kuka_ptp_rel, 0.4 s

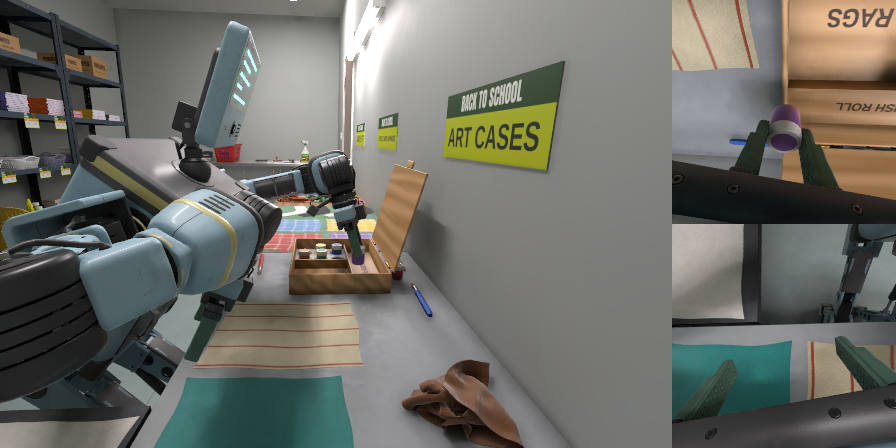R joints 141 66 -92 140 -53 107 -118, 264 -285 90, -43 -14 -89, -29 96 -1, 110. L joints 136 27 -83 105 85 -93 71, 534 75 123, 31 -3 -95, 12 99 1, 34. Torso joints 274. Base. Camera 501 -790 398, -3 97 -23, 100 3 2

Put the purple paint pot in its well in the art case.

R: PTP_REL {A1 -0.04, A2 -0.01, A3 -0.03, A4 0.01, A5 -0.05, A6 -0.03, A7 0.01}
L: PTP_REL {A1 0.39, A2 13.08, A3 0.45, A4 9.83, A5 1.59, A6 -0.74, A7 1.10}
L: GRIP(30.8)
